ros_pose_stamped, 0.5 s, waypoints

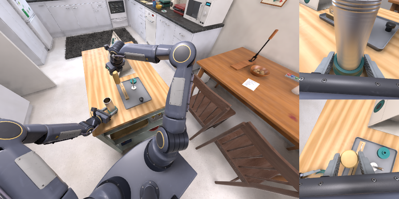R 619 -219 237, 52 10 -85, 19 -98 0, 40. L 511 -77 28, 39 -83 -41, -91 -42 0, 65. Base. Camera 30 -48 680, 45 -38 -81, -64 -77 0
right_pose: {position: {x: 0.6187, y: -0.2191, z: 0.2372}, orientation: {x: -0.957, y: -0.094, z: -0.273, w: 0.025}}
right_gripper: {position: 0.0400}
left_pose: {position: {x: 0.5109, y: -0.0775, z: 0.0281}, orientation: {x: 0.707, y: -0.451, z: 0.460, w: 0.290}}
left_gripper: {position: 0.0649}
base: {forward: 0.0000, left: 0.0000, turn_left: 0.000}

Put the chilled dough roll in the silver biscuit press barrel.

right_pose: {position: {x: 0.5118, y: -0.0786, z: 0.2551}, orientation: {x: -0.938, y: -0.210, z: -0.268, w: 0.058}}
right_gripper: {position: 0.0351}
left_pose: {position: {x: 0.5109, y: -0.0770, z: 0.0284}, orientation: {x: 0.707, y: -0.451, z: 0.461, w: 0.291}}
left_gripper: {position: 0.0553}
base: {forward: -0.0001, left: 0.0000, turn_left: 0.000}
